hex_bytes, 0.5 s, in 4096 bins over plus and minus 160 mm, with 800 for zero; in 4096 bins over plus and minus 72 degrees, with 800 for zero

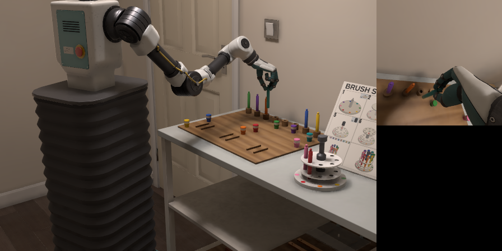R 325 520 2015, 11 99 1, 99 -11 8, 4, tips 15 37 124, 24 56 125, 7 56 125, -10 41 57, -22 41 52. Base. Camera 691, -1 32 95, 100 3 0

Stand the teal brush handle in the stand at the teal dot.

7F7805802800800800FFF8008008008008008008008008007F58137ED7F88157ED67D61278A
